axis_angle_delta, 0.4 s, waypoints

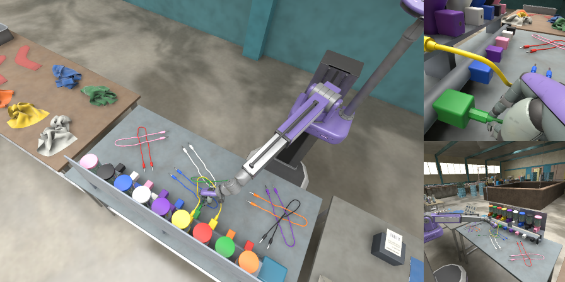R 831 -305 49, 53 0 -85, 0 -100 0, 0, tips 10 43 119, 17 55 121, 7 33 70, -8 28 65, -17 31 57. Base. Camera 1204 -95 1309, -50 -25 -83, -52 85 6

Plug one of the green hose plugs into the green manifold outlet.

position: -0.3 0.4 0.9; rotation: -0.10 -0.51 0.85 1.6; gripper: 1.1; thumb: 0.6 -1.7 0.3; index: -0.2 1.5 0.2; middle: 0.0 0.3 1.5; ring: -0.1 0.2 1.0; little: 0.0 0.1 1.0
base: 0.0 0.0 0.1
